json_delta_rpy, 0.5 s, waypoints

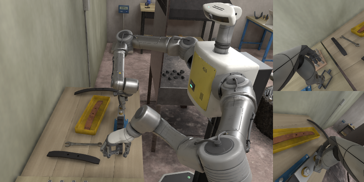R 457 -256 147, 0 1 -100, 14 -99 -1, 3, tips 18 38 122, 19 65 123, 7 49 68, -11 47 60. L 542 195 233, 0 0 -100, -98 18 0, 50, tips 13 -17 134, 26 -84 135, 7 -84 135, -11 -44 72. Base. Camera 623 850 939, -19 -83 -52, -98 19 5

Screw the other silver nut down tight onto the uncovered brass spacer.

{"right": {"position": {"x": 2.1, "y": 1.9, "z": 1.5}, "rotation": {"roll": -0.5, "pitch": 0.3, "yaw": -69.3}, "grip": 0.00, "thumb": {"thumb_x": 0.8, "thumb_y": 10.7, "thumb_z": -4.2}, "index": {"index_x": 0.6, "index_y": -9.1, "index_z": -3.9}, "middle": {"middle_x": 0.0, "middle_y": -0.8, "middle_z": 0.6}, "ring": {"ring_x": 0.0, "ring_y": 0.1, "ring_z": 0.0}}, "left": {"position": {"x": -0.4, "y": -0.1, "z": 0.2}, "rotation": {"roll": -0.1, "pitch": 0.2, "yaw": 0.2}, "thumb": {"thumb_x": -0.6, "thumb_y": 0.6, "thumb_z": 0.1}, "index": {"index_x": 0.2, "index_y": -0.7, "index_z": 0.0}, "middle": {"middle_x": -0.1, "middle_y": -0.7, "middle_z": 0.0}, "ring": {"ring_x": 0.0, "ring_y": 0.0, "ring_z": -0.1}}, "base": {"forward": 0.0, "left": 0.1, "turn_left": 0.0}}
